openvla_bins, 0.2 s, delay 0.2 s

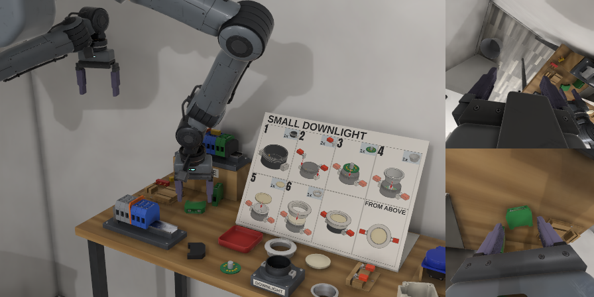R -75 128 1522, 1 82 57, -100 -2 6, 70. L -367 -172 1672, 0 93 36, 98 7 -19, 94. Base. Camera 707, 0 -93 -36

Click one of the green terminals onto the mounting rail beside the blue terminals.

128 141 132 128 128 128 190 128 128 128 128 128 128 255 128 128 128
